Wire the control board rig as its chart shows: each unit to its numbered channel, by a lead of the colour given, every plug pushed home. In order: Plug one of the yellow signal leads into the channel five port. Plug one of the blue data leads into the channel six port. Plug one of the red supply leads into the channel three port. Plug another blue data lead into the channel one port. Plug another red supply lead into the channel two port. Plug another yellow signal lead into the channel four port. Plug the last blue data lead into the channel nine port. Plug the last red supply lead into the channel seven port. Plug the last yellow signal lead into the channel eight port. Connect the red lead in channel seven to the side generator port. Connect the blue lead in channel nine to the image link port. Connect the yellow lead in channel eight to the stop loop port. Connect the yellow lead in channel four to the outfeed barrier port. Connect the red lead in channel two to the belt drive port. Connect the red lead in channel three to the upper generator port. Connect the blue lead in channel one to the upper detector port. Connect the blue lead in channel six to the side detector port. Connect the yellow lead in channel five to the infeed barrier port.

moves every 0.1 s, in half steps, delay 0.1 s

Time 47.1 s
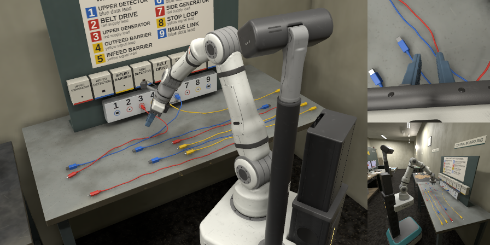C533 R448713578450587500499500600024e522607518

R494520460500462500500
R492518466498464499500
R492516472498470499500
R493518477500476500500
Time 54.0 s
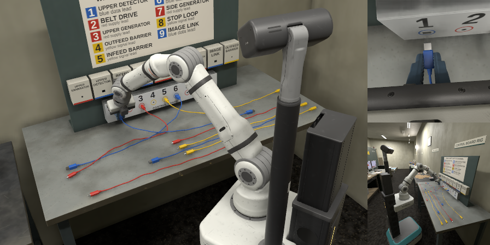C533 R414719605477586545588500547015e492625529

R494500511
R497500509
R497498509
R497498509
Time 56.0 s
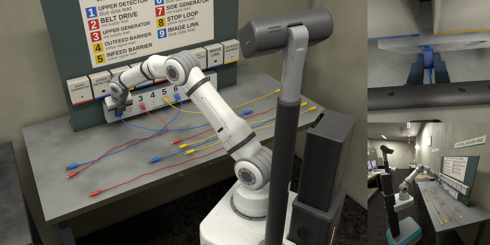C533 R410719611477587544588500547015e490630533

R501498498
hold
R501498496
R501496496
hold
hold
R501498498
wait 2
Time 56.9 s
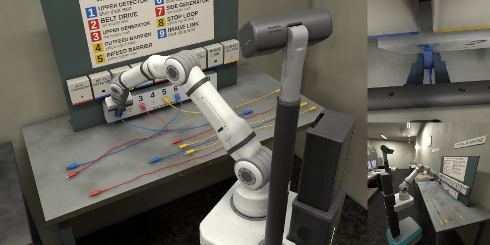C533 R411719611476587544589500547015e490630532

hold
R500498500
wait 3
R500500500500500500510
R500500500500500500509
hold
hold
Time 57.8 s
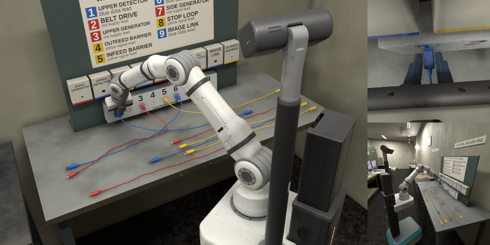C533 R410719611477587544588500547025e490630532

R503494497
R507480485
R513464473
R523454455
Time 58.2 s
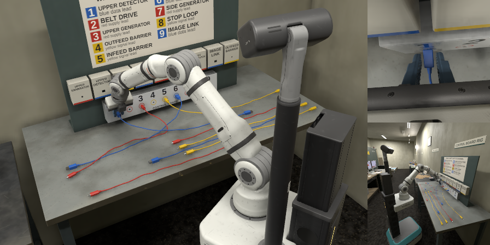C533 R411718610477587544588500547024e491629531

R530456442500498500500
R537464434500488500500
R541476436500478500497
R547486446500468500500
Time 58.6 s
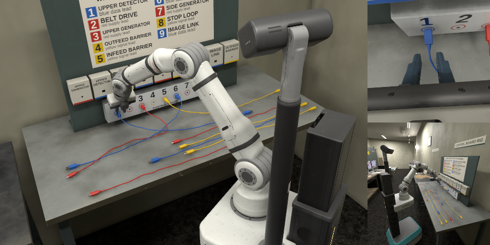C533 R417710599475586544587500550024e498619523

R552492458498464499500
R557496468498462499500
R561498474500462500500
R564500479500462500500
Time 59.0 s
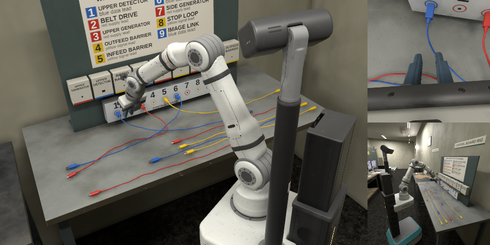C533 R427707590465586536572500569021e510611517

R565502484500460500500
R563504487500460500500
R563504487500460500500
R565502488501460498500
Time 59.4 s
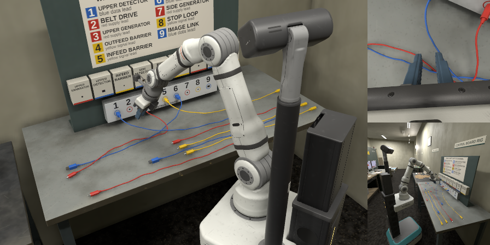C533 R441708587456586526551500586021e519606515

R565504488501460498500
R565504488500462500500
R565504488498462499500
R567506489500460500500
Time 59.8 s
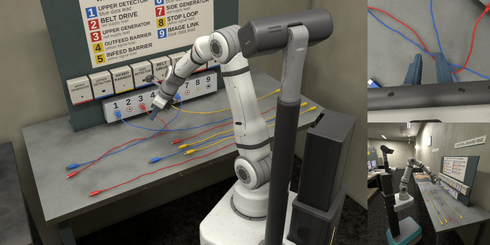C533 R454709584451586513525500597021e526605514

R567508489500460500500
R568510487500462500500
R566512486501462498500
R563520483501462498500
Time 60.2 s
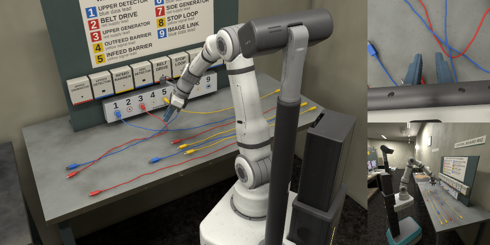C533 R468710582449586499498500600021e531604516

R559526482500464500500
R548528482500468500500
R537530485500472500500
R526530485499480497500
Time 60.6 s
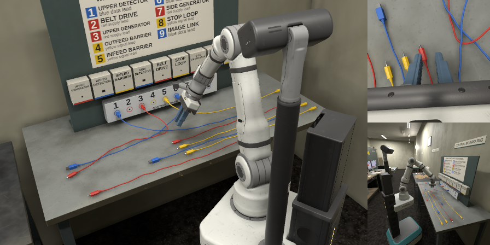C533 R480715578451586486472499596021e534605519

R518528489499488497500
R511516493
hold
hold
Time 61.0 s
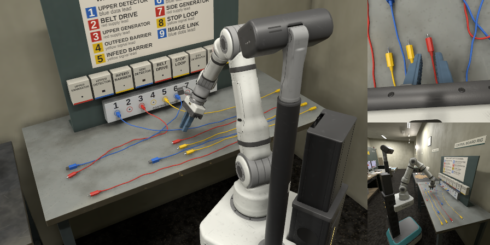C533 R484720576454587481463500593021e534606523

hold
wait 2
R499500502
R499502502
hold
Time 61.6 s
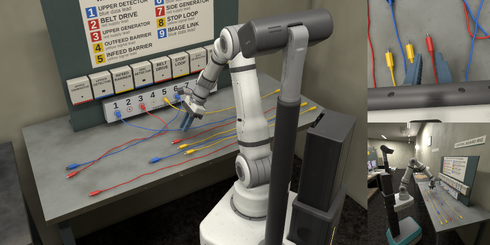C533 R484720576454587481463500593021e534606523

hold
R498500499
R492512497500496500500
R484526497500490500500
R478538495500486500500
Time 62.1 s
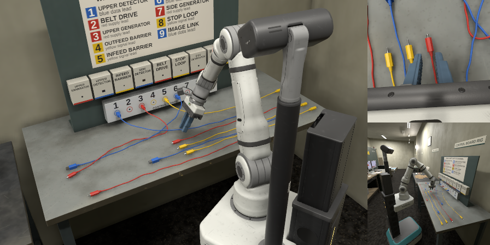C533 R484721576454587481462500593021e533607524

R475544494500486500500
R475542492502490501500
R479536493502494501500
R486526491499496502500
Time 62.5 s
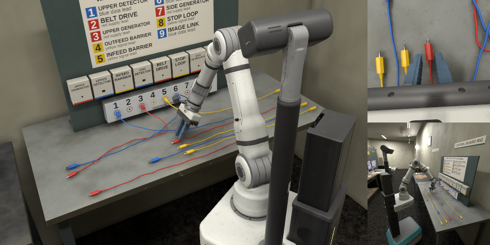C533 R479730575456587477454500589021e529610530

R491518495
R497510497500500500500
R498504499
hold
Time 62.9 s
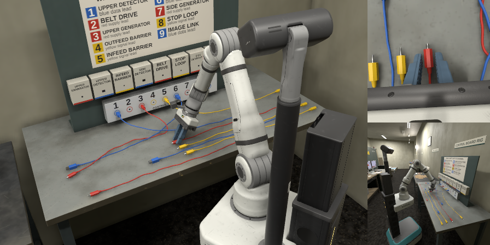C533 R477734574456586476452500588021e526612533

R500500500500500500479
hold
hold
hold
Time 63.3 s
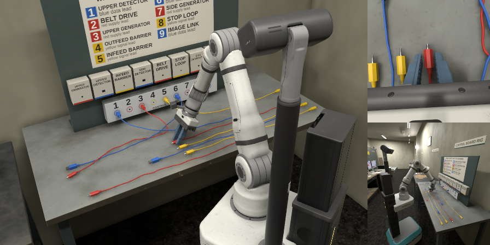C533 R476734574456587476452500588019e526612533

hold
hold
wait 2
R495480503500502500500
R490460505500504500500
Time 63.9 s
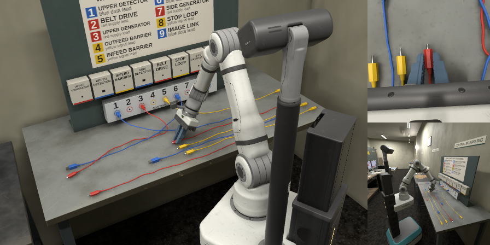C533 R477734574456587476452500588013e526612533

R485452508500512500500
R482456509500522500500
R477458511500532500500
R472456514499536502500
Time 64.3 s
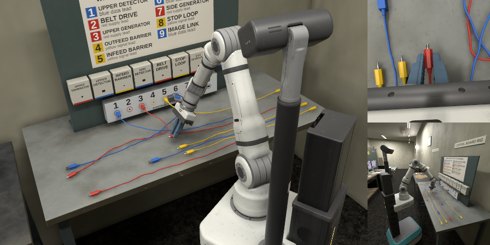C533 R474726575454587480460500592013e528609527

R469458517499538502500
R466462520500538500500
R461468521500540500500
R459472522500540500500
